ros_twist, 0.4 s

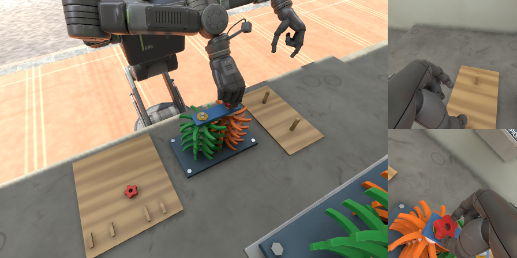R 579 63 201, 0 0 -100, 100 -1 0, 11, tips 15 28 124, 15 64 125, 7 45 63, -10 43 56, -22 42 51. L 486 352 234, 29 -41 -87, -81 -58 0, 33, tips 15 -14 124, 15 -80 125, 7 -43 74, -10 -40 66, -21 -39 60. Base. Camera 905 -222 626, -54 26 -80, 46 89 -1

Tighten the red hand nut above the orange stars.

right_twist: {linear: {x: -0.004, y: -0.001, z: -0.001}, angular: {x: 0.00, y: 0.01, z: -0.73}}
right_gripper: {position: 0.000}
right_thumb: {thumb_x: 0.000, thumb_y: 0.000, thumb_z: 0.000}
right_index: {index_x: 0.000, index_y: 0.000, index_z: 0.000}
right_middle: {middle_x: 0.000, middle_y: 0.000, middle_z: 0.000}
right_ring: {ring_x: 0.000, ring_y: 0.000, ring_z: 0.000}
right_little: {little_x: 0.000, little_y: 0.000, little_z: 0.000}
left_twist: {linear: {x: 0.000, y: 0.000, z: 0.000}, angular: {x: 0.00, y: 0.00, z: 0.00}}
left_gripper: {position: 0.033}
left_thumb: {thumb_x: 0.000, thumb_y: 0.000, thumb_z: 0.000}
left_index: {index_x: 0.000, index_y: 0.000, index_z: 0.000}
left_middle: {middle_x: 0.000, middle_y: 0.000, middle_z: 0.000}
left_ring: {ring_x: 0.000, ring_y: 0.000, ring_z: 0.000}
left_little: {little_x: 0.000, little_y: 0.000, little_z: 0.000}
cmd_vel: {linear: {x: 0.000, y: 0.000}, angular: {z: 0.000}}
